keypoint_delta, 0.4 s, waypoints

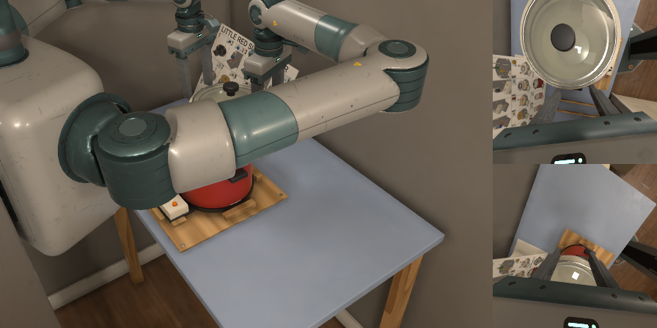R 38 658 980, -1 100 -1, -57 -1 -82, 70. L -141 659 1112, 2 100 0, -59 1 -81, 71. Base. Camera 961, -1 64 77, 100 2 0

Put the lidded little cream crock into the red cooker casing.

R437545498489499504493500512 L448546489510499495505500488 B500500500
